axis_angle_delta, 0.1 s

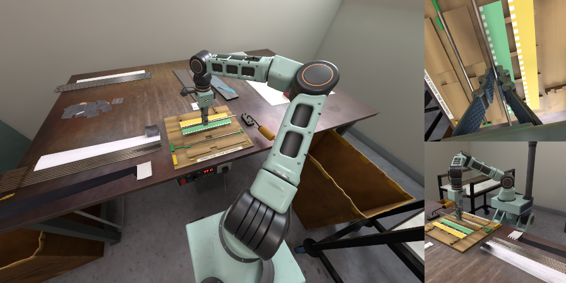R 523 -21 883, 2 0 -100, 100 3 2, 8. Base. Head -18 50. Camera -7 111 1368, 61 -20 -77, -31 -95 0

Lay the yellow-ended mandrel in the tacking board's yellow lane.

position: -6.4 -0.2 0.0; rotation: 0.35 0.94 0.04 0.9; gripper: 0.0
base: 0.0 0.0 0.0
